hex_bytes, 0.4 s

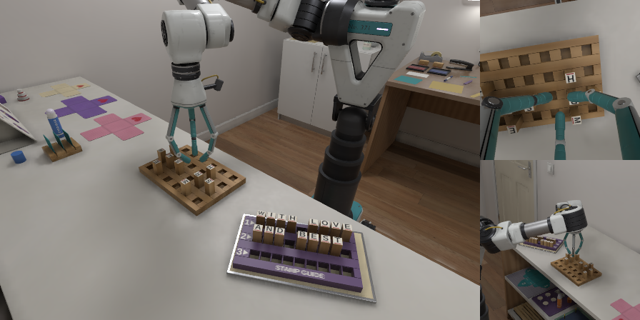R -115 383 587, 0 100 -1, 14 -1 -99, 27, tips 0 -20 199, 17 10 200, -17 10 200. Base. Camera 477, 0 56 83, 100 0 0

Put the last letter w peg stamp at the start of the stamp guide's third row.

5704998197FE81D329D8D800800800800800800800800800800800800
